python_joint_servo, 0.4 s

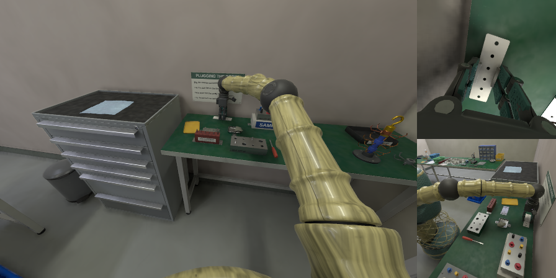R joints 112 16 33 40 -38 -78 -57, 1030 -313 20, 2 -1 -100, -90 44 -2, 39. Torso joints 420. Base. Camera 137 -19 466, 80 -17 -57, -21 -98 0
arm.servo_j([1.962, 0.284, 0.573, 0.703, -0.660, -1.364, -0.989])
arm.gripper.move(0.039)
torso.move(0.420)
base.move(0.000, 0.000, 0.000)

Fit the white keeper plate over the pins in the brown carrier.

arm.servo_j([2.057, 0.311, 0.587, 0.817, -0.683, -1.376, -0.936])
arm.gripper.move(0.031)
torso.move(0.419)
